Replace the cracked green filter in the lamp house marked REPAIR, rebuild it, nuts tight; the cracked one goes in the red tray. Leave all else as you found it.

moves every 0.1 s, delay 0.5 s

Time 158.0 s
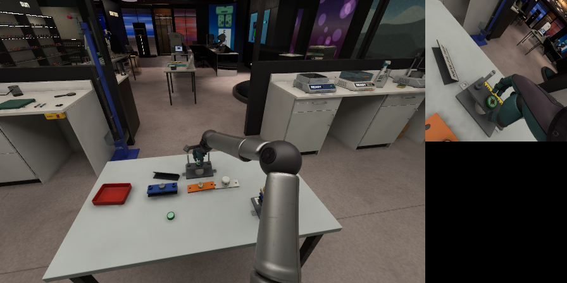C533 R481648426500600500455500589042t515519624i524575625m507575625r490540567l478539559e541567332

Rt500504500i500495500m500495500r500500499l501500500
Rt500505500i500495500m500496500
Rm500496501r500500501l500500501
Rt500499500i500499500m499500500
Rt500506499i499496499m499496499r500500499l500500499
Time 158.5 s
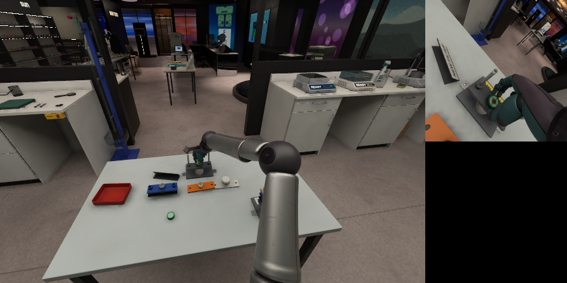C533 R481649426500600500455500589036t515521624i524572625m507572625r490540566l478539559e541567332

Rt501514497i499492498m499493497r500500497l501500497
Rt501519495i499490497m500490496
Rt502516495r500500497l501501497
Rt502517495i499489497m500489496r500500497l501500497
hold
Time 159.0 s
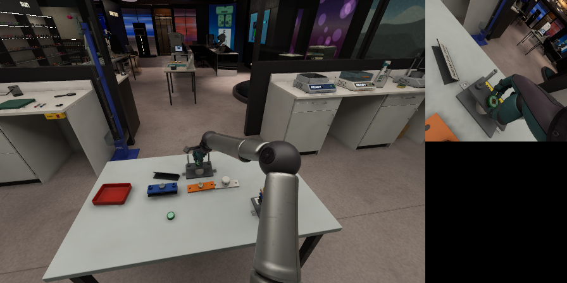C533 R481648426500600500455500589029t515525624i524569625m506569626r490540566l479539559e541567332

Rm500488496r500500497l500500498
Rr500500497l500500498
hold
R501498499r500501497l500501498
R501491499
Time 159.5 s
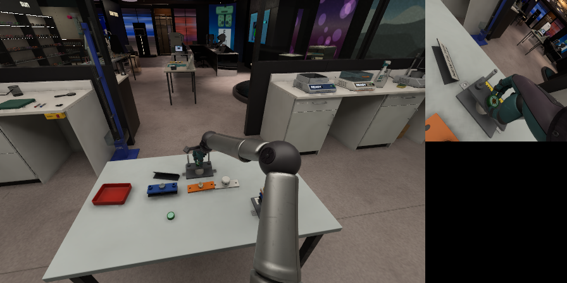C533 R481648426500600500455500589025t515528624i524568625m506569625r490540562l479539555e541567332

R501482499
R500469498
R500461499t503517495m499491497r499501499l500501499
R500457499
R499457499
